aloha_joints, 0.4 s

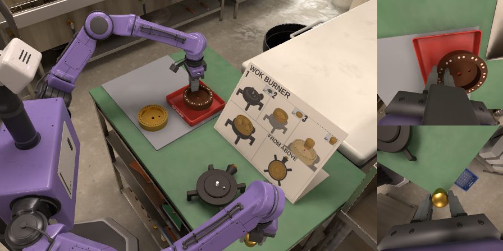R joints 89 32 121 57 -46 -151 -170, 631 -300 150, 1 0 -100, 95 -30 1, 39. L joints 141 28 12 77 -9 -81 39, 575 371 95, 0 1 -100, 20 -98 -1, 16. Torso joints 686. Base. Camera 408 -650 1056, 9 64 -76, 99 -14 0
[2.468, 0.491, 0.205, 1.346, -0.157, -1.411, 0.686, 0.17, 1.547, 0.564, 2.111, 0.990, -0.812, -2.629, -2.967, 0.41, 0.686, 0.000, 0.000, 0.000]

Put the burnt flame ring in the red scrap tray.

[2.451, 0.540, 0.204, 1.343, -0.196, -1.389, 0.657, 0.00, 1.548, 0.571, 2.109, 1.000, -0.804, -2.630, -2.961, 0.00, 0.686, 0.000, 0.000, 0.000]
